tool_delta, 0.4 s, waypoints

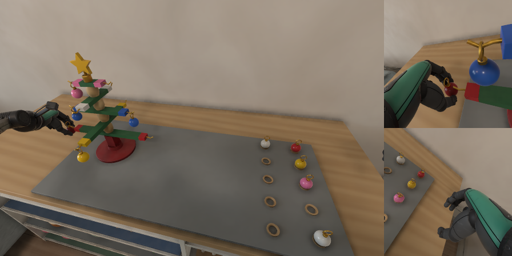R 459 338 260, 0 100 0, 25 0 97, 48, tips 15 15 124, 24 78 126, 6 78 125, -10 40 66, -22 39 59. L -519 440 574, 20 94 29, 39 19 -90, 27, tips 15 -24 124, 24 -65 126, 7 -66 126, -10 -42 57, -21 -41 52. Base. Head 14 30. Camera 523, -2 62 78, 100 4 0

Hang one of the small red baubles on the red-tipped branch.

R500500501500500500501t500500500i500500500r500501499l500500500 L501501501500500500486t501493499i499504499m499503499r500500500l500500501 B500500500 E499500
